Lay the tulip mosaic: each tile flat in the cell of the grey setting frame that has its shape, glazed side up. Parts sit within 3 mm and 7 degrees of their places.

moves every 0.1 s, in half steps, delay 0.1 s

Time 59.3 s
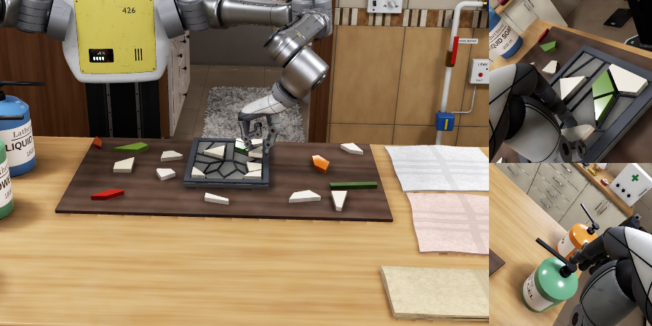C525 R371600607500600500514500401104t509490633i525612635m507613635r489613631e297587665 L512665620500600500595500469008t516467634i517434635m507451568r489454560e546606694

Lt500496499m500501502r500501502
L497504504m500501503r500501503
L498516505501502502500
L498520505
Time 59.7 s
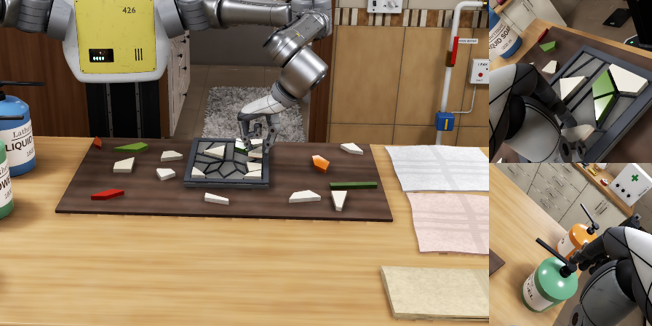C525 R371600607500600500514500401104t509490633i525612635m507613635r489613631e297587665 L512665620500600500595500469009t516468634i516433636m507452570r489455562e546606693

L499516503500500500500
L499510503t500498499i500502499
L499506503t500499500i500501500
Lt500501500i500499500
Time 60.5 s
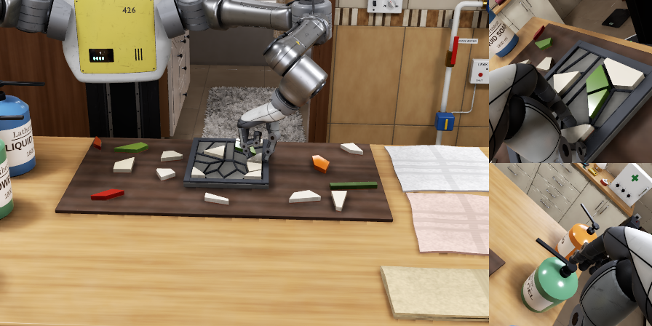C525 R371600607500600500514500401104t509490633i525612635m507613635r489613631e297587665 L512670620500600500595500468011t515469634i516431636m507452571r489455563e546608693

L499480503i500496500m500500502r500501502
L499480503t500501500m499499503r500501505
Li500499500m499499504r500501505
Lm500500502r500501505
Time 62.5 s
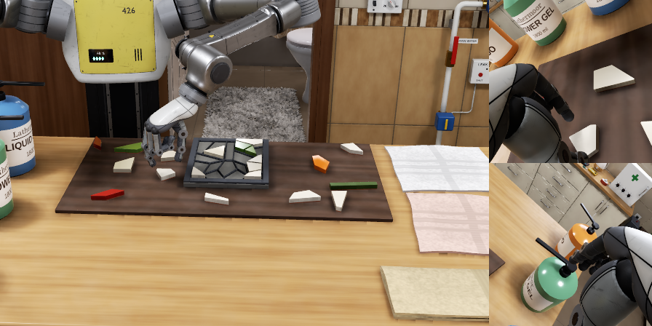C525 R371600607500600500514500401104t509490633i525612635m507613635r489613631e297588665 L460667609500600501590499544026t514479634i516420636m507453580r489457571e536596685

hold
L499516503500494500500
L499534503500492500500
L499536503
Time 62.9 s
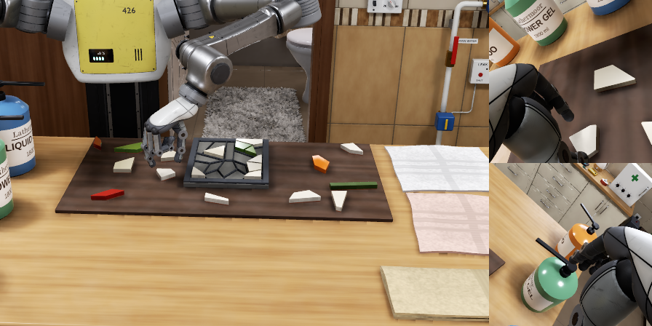C525 R371600607500600500514500401104t509490633i525612635m507613635r489613631e297588665 L459668609500600500589500546026t514479634i516420636m507453580r489457571e536596685

L501524502498498501500t500498500i500503500
L501510502t501495500i500506500
L500502504i500506500
Lt501496500i500506499
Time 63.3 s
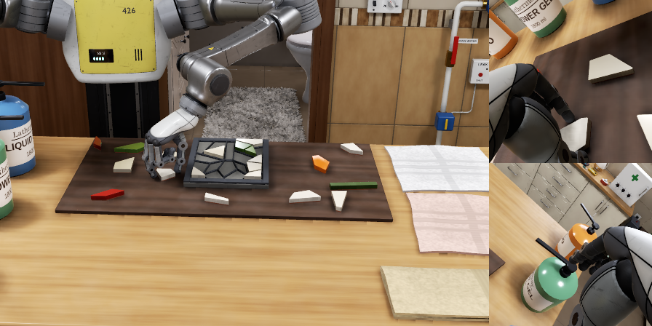C525 R371600607500600500514500401104t509490633i525612635m507613635r489613631e297588665 L459674609500600500588500548023t514477634i516423636m507453580r489457571e537599684

Lt501496500
Lt500499499i500504499
Lt500494499i501507499m500500499r500500498
Lt500490498i501511498m500500496r500500497
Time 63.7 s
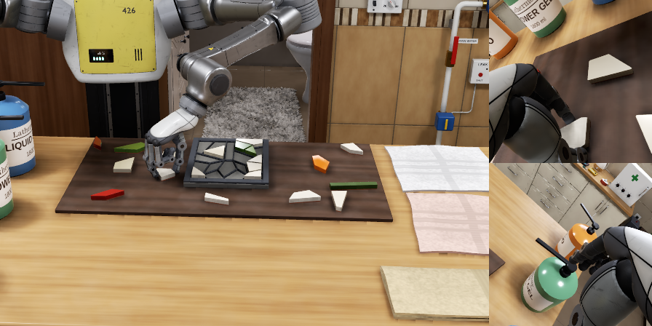C525 R371600607500600500514500401104t509490633i525612635m507613635r489613631e297588665 L459674609500600500588500548019t514475634i516426635m507453580r489457571e537599684

L501496502t500488498i501511498r500500497
L501482502t501488498i501512497m500500497r500500497
L501466502500498500500t501488498m500500497r500500497
L503452501500488500500t501488498m500500497r500500497e499470507
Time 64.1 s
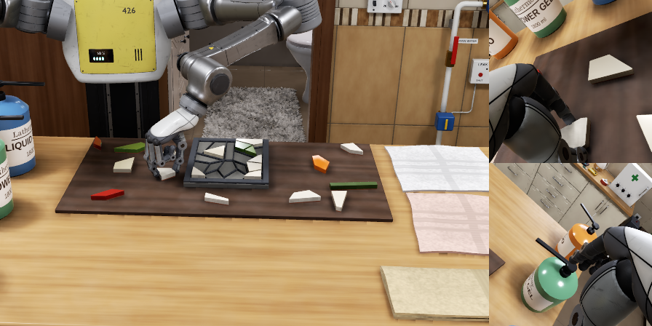C525 R371600607500600500514500401104t509490633i525612635m507613635r489613631e297588665 L460673609500600500588500548017t515474634i516428636m507453576r489457568e537598684

L507446501500474500500t501488497m500500497r500499497e499456512
L517456498501450497500t501488497m500500497r500499497e503452519
L521470498500428500500t501488497m500500497r500499497e508470519
L523478497498418501500t500489497m500500497r500499497e512494514
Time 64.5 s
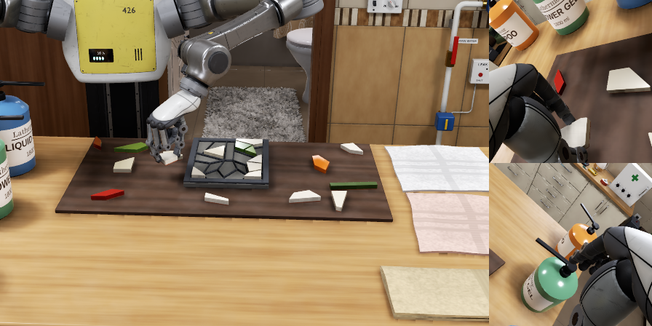C525 R371600607500600500514500401104t509490633i525612635m507613635r489613631e297587665 L462663608501600501576499565017t515474634i516428635m507453572r489456564e538589688

L525484496498416501500t500488498m500499497e506508503
L527488495500414500500t500488498r500499499e495510491
L526490493499414498500t500488498r500499499e483506480
L526492493499414498500t500488497e472500472
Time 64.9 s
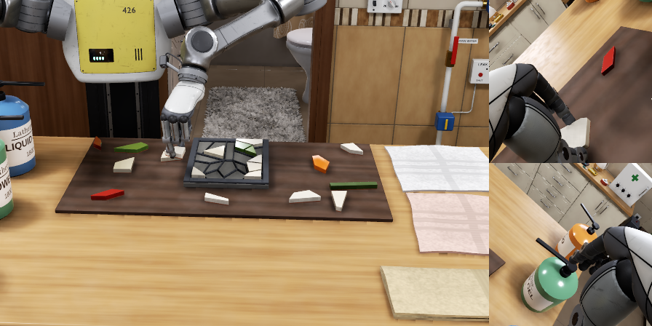C525 R371600607500600500514500401104t509490633i525612635m507613635r489613631e297587665 L467660607499600501523499597018t515474634i516428635m507452568r489455561e539589690

L525494496499414498500t500488497e461496464
L525498496499412498500t500488497e453496459
L527498495501412497500t500488497e447496456
L527500495501414497500t500488497e442498454
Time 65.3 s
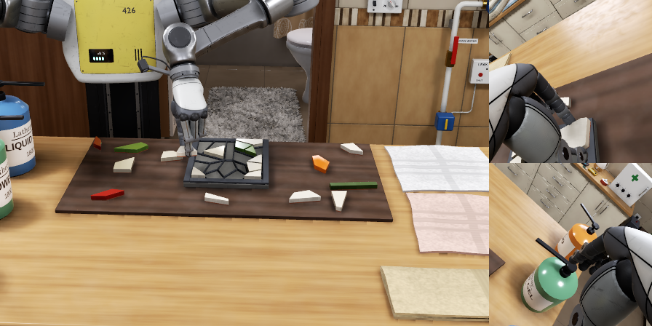C525 R371600607500600500514500401104t509490633i525612635m507613635r489613631e297588665 L473658606499600500460500591018t515474634i516428635m507452568r489454560e533588684

L525502496501414497500t500488497e440502455
L525504496501414497500t500488498e438506456
L527504495503414496500t500488498e439510457
L525506496504414498500t500488498e436508459
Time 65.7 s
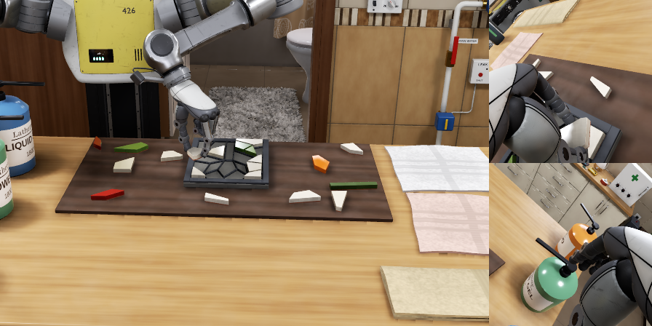C525 R371600607500600500514500401104t509490633i525612635m507613635r489613631e297588665 L478659604499600499413499549018t515474634i516428635m507452568r489454560e522588676

L525508496504412498500t500488497e425486465
L525510496502414499500t500488497e413468469
L525508496501416497500t499488497e409468473
L520514499501436497500t499488497e424486477
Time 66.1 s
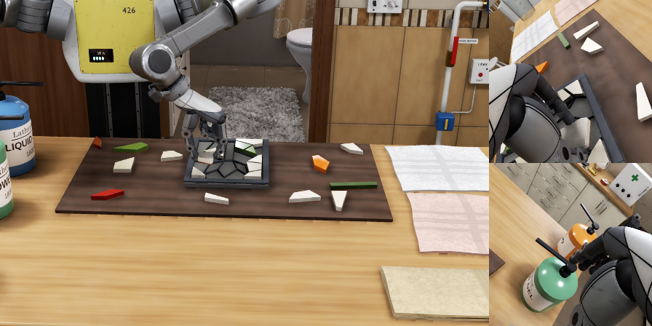C525 R371600607500600500514500401104t509490633i525612635m507613635r489613631e297587665 L484661602499600500401499486018t515474634i516428635m507452568r489454560e508584669

L512520501502458499500t499488497e445502481
L507516501500480500500t499488497e468508487
L504504503500494500500t499488497
Lt499488497
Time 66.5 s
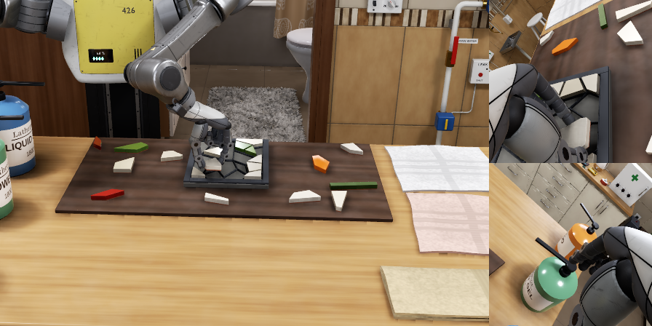C525 R371600607500600500514500401104t509490633i525612635m507613635r489613631e297587665 L487665602500600500412500453018t515474634i516428635m507452568r489454560e497582666

Lt499488498
Lt499488498
Lt499488497
L503500501t499488497
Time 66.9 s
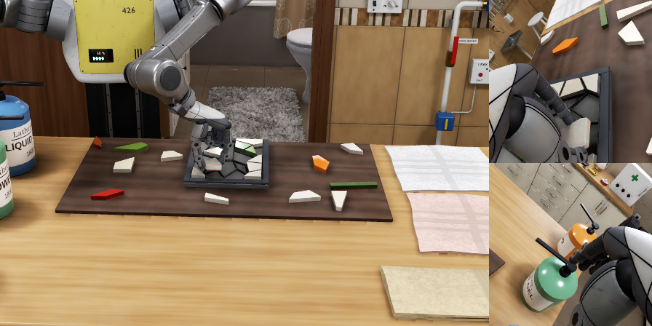C525 R371600607500600500514500401104t509490633i525612635m507613635r489613631e297587665 L487665602500600500412500453018t515474634i516428635m507452568r489454560e497581666

L505500502t499488497
Lt499488497
Lt499488497
Lt498488497
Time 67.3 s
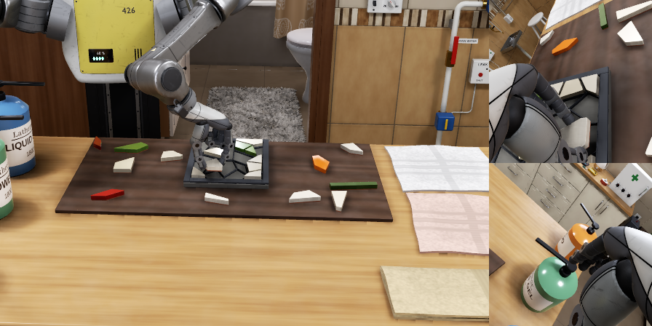C525 R371600607500600500514500401104t509490633i525612635m507613635r489613631e297587665 L487665602500600500412500453018t515474634i516428635m507452568r489454560e497582665

Lt498488497
L502502504497500506500t498488497
L508510507490500519500t498488497
L511514508488502524500t498488498
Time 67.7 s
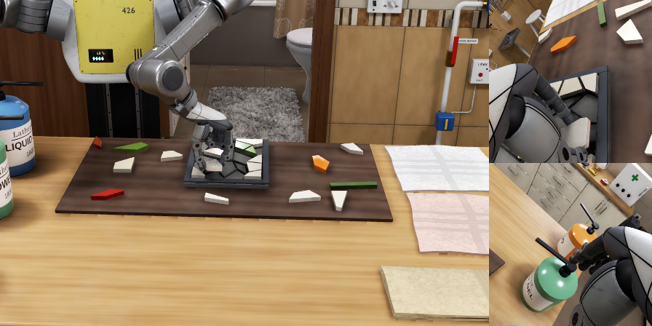C525 R371601607500600500514500401104t509490633i525612635m507613635r489613631e297587665 L487666602494600497412493453018t515474634i516428635m507452568r489454560e501581667

L508512507t498488498
L504508503t499493499i501506499
L500504500t500499500i500501500
L499502503t500500499i500499500
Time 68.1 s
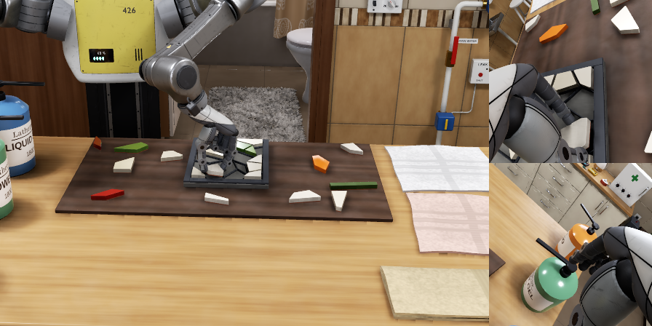C525 R371600607500600500514500401104t509490633i525612635m507613635r489613631e297587665 L488668602488599494412486454018t514474634i516427636m507452568r489454560e505581669

Lt500501500
Li500499500
L502496504t500501500
L501490502t499503500i500497500
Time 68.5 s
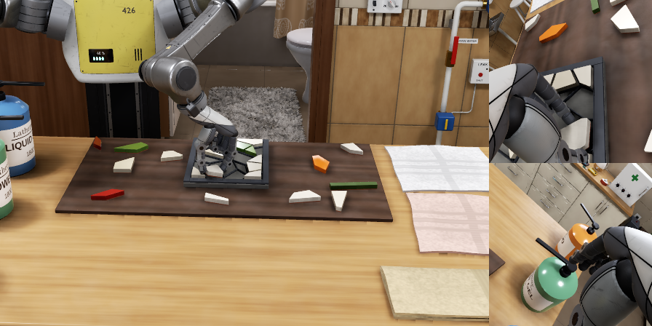C525 R371600607500600500514500401104t509490633i525612635m507613635r489613631e297587665 L488669602488599494412487454021t514476634i516426636m507452568r489454560e506582669

L501482502i500496500m500501503r500501503
L501482502t500501500i500496500m500501506r500501506
Lt500499500m500500506r500501507
L501496502m499500507r500501506
